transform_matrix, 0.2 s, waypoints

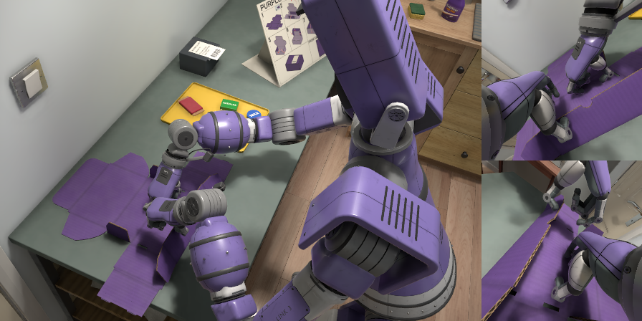R 497 4 -1, 1 -1 -100, 16 99 -1, 30, tips 16 16 107, 16 78 107, 7 44 74, -10 40 66. L 458 91 57, 7 -1 -100, -99 8 -7, 31, tips 15 -14 108, 16 -77 108, 7 -43 74, -10 -40 66. Base. Camera 154 612 994, 16 -64 -75, -94 -33 8
right matrix: -0.987 0.158 0.006 0.497 0.158 0.987 -0.011 0.004 -0.007 -0.010 -1.000 -0.001; gripper: 0.030; thumb: 0.016 0.016 0.107; index: 0.016 0.078 0.107; middle: 0.007 0.044 0.074; ring: -0.010 0.040 0.066
left matrix: -0.080 -0.994 0.071 0.458 -0.997 0.080 -0.011 0.091 0.005 -0.071 -0.997 0.057; gripper: 0.031; thumb: 0.015 -0.014 0.108; index: 0.016 -0.077 0.108; middle: 0.007 -0.043 0.074; ring: -0.010 -0.040 0.066
base: 0.000 0.000 0.000

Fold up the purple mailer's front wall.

right matrix: -0.987 0.160 -0.005 0.493 0.160 0.986 -0.035 0.002 -0.001 -0.036 -0.999 -0.017; gripper: 0.039; thumb: 0.017 0.012 0.107; index: 0.014 0.090 0.112; middle: 0.007 0.043 0.073
left matrix: -0.172 -0.984 0.046 0.420 -0.985 0.172 -0.007 0.107 -0.001 -0.046 -0.999 0.068; thumb: 0.015 -0.015 0.108
